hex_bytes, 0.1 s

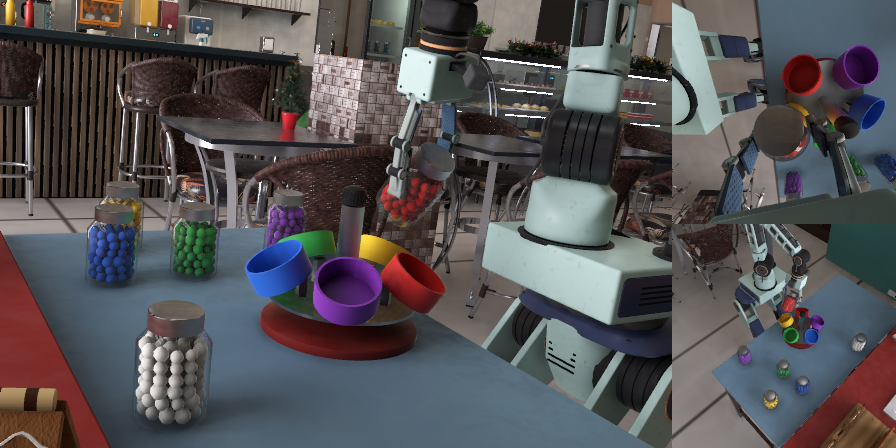R 138 165 1039, -2 99 17, -73 10 -68, 75. Base. Camera 383, 3 23 97, 99 -11 0

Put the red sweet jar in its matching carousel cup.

8D884A80E7FB8266BD872800800800
